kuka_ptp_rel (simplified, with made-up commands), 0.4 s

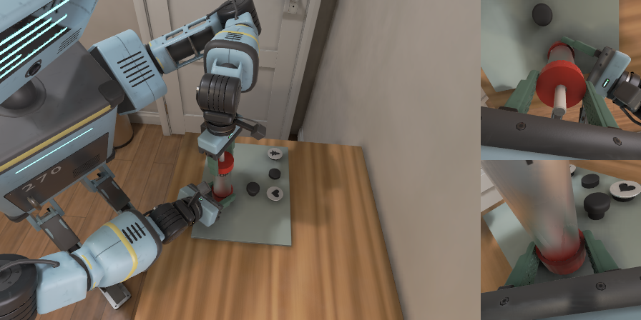R joints 124 -3 -118 92 -68 -3 -17, 413 254 30, -2 90 -43, 100 3 0, 58. L joints -25 124 70 122 -68 89 -109, 412 256 161, 0 1 -100, 16 -99 -1, 58. Torso joints 378. Base. Camera 727 -85 733, -38 51 -77, 77 64 4

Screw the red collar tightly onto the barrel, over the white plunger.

R: PTP_REL {A1 -0.18, A2 0.09, A3 0.08, A4 -0.03, A5 -0.26, A6 0.09, A7 0.10}
R: GRIP(45.0)
L: PTP_REL {A1 -2.98, A2 -0.34, A3 3.44, A4 0.01, A5 -1.11, A6 1.60, A7 -35.87}
L: GRIP(54.1)
